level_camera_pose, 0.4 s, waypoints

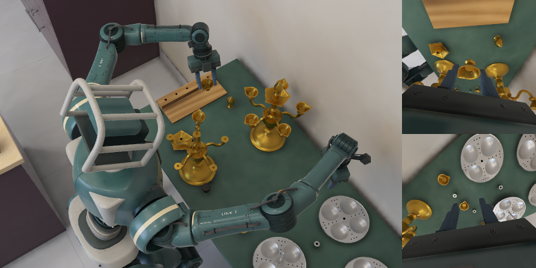R 409 1417 687, 0 100 -1, 22 -1 -98, 46. L 18 1444 1090, 12 93 -34, 96 -2 28, 46. Base. Camera 2403, 0 86 52, 100 0 0
R602854422500600499522499402046 L505861523512593466596498528046 B500500500

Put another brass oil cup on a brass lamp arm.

L488851501490594466594498466044
